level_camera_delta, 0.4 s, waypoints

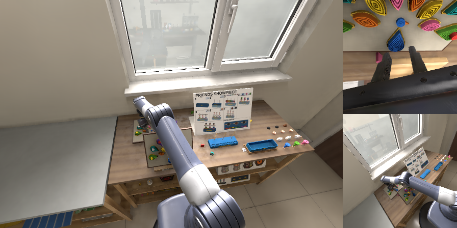R -131 734 551, 29 87 -39, 82 -1 58, 37. Base. Camera 785, 0 71 71, 100 0 0

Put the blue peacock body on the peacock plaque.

R577448516518500513523 B500500500
